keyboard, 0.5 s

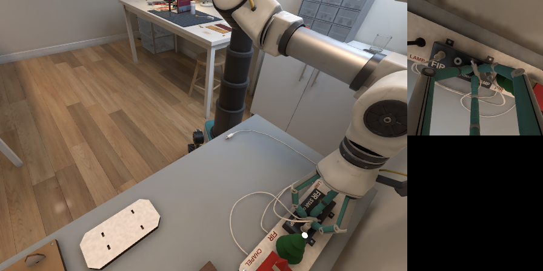R 259 427 191, 3 100 -4, -84 1 -55, 12, tips 0 -12 198, 11 6 199, -11 5 199. Base. Camera 473, 3 70 72, 100 -5 0

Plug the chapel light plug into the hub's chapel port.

> d6 w11 e3 z4 thumb 0 -10 4 index 11 7 5 middle -11 7 5
